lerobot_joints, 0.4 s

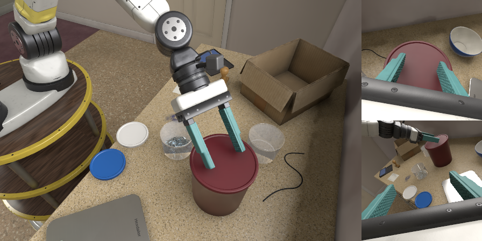R joints 30 3 -7 121 63 76 67, 504 -206 277, 49 78 -38, 77 -59 -23, 110. L joints -6 33 -9 90 55 21 105, 821 90 171, 69 -33 -65, -44 -90 0, 66. Camera 904 -178 576, -38 55 -74, 83 56 -2
{"right_j1.pos": 30.1, "right_j2.pos": 2.5, "right_j3.pos": -7.4, "right_j4.pos": 121.3, "right_j5.pos": 63.5, "right_j6.pos": 76.2, "right_j7.pos": 67.0, "right_grip.pos": 100, "left_j1.pos": -6.2, "left_j2.pos": 32.7, "left_j3.pos": -8.6, "left_j4.pos": 89.7, "left_j5.pos": 55.0, "left_j6.pos": 20.7, "left_j7.pos": 105.1, "left_grip.pos": 60}

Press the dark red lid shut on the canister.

{"right_j1.pos": 30.0, "right_j2.pos": 2.6, "right_j3.pos": -7.4, "right_j4.pos": 121.2, "right_j5.pos": 63.5, "right_j6.pos": 76.2, "right_j7.pos": 67.0, "right_grip.pos": 100, "left_j1.pos": -2.7, "left_j2.pos": 34.7, "left_j3.pos": -4.2, "left_j4.pos": 90.4, "left_j5.pos": 58.5, "left_j6.pos": 17.9, "left_j7.pos": 99.7, "left_grip.pos": 60}
